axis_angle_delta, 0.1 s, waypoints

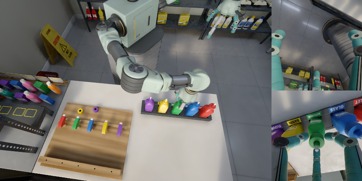R 550 -144 168, 0 0 -100, 99 -17 0, 41, tips 0 -29 147, 25 15 147, -24 14 146. L 452 201 415, 0 0 -100, 0 -100 0, 142, tips 0 82 147, 71 -41 147, -71 -41 147. Base. Camera 581 -548 879, -34 34 -88, 72 69 -1

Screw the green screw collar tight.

right position: 0.0 0.0 0.0; rotation: -0.60 -0.48 -0.64 0.3; gripper: 4.1; thumb: 0.0 0.0 0.0; index: 0.0 0.0 0.0; middle: 0.0 0.0 0.0
left position: 0.0 0.0 0.0; rotation: 0.24 -0.94 -0.24 0.1
base: 0.0 0.0 0.0
